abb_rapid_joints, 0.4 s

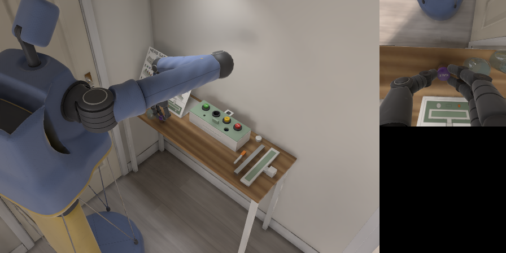R joints 89 31 -117 110 -64 -10 94, 645 -118 51, 0 0 -100, 28 96 0, 21, tips 0 -23 176, 15 20 178, -15 21 178. Torso joints 821. Base. Camera -536 -935 1441, 61 32 -72, 47 -88 0
MoveAbsJ [89.1,30.6,-117.4,110.3,-63.8,-10.3,93.9], vmax, fine, tool0;
g_MoveTo 20.8;
Set_thumb [0.0,-22.8,176.1];
Set_index [15.2,20.1,178.1];
Set_middle [-15.2,21.0,177.6];
Set_torso [820.9];
Set_base [0.0,0.0,0.0];

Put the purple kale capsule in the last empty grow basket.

MoveAbsJ [91.3,32.5,-116.3,112.4,-65.6,-8.8,94.0], vmax, fine, tool0;
g_MoveTo 6.0;
Set_thumb [0.0,-15.9,173.9];
Set_index [15.2,13.9,176.4];
Set_middle [-15.2,16.9,176.4];
